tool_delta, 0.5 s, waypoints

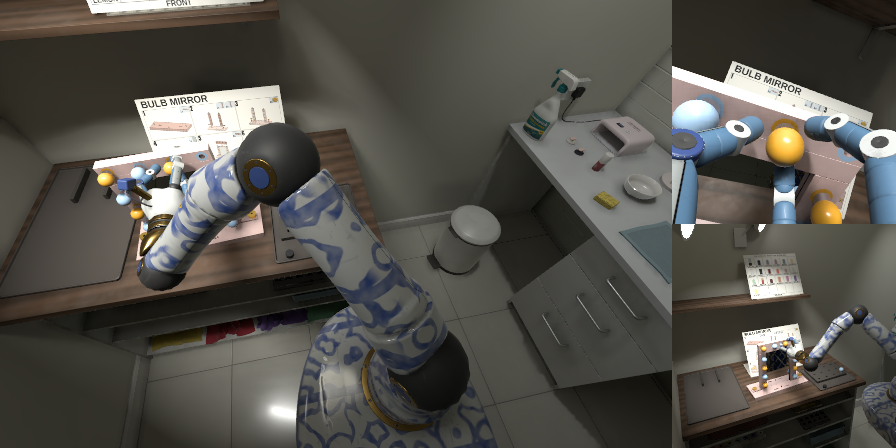R -367 462 468, -25 -1 97, 95 18 25, 37, tips 0 -27 146, 23 13 146, -22 13 146. Base. Head -10 55. Camera 756, 0 82 57, 100 0 0

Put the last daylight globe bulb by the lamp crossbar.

R513540459485488507501t500500500i500500500m500500500 B500500500 E500500
